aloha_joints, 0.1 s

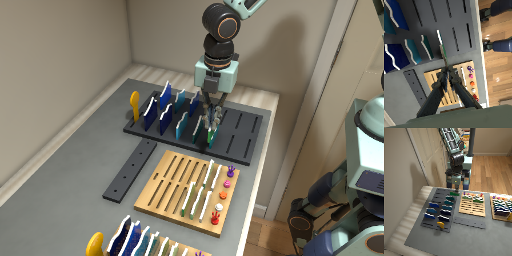R joints 31 35 51 115 -36 48 -50, 457 72 154, -1 0 -100, -100 -1 1, 5. Torso joints 429. Base. Camera 308 710 688, 23 -72 -65, -94 -34 4
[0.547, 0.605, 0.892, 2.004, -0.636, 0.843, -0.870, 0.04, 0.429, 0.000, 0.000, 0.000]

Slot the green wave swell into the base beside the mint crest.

[0.414, 0.628, 0.871, 1.977, -0.641, 0.841, -0.763, 0.00, 0.429, 0.000, 0.000, 0.000]
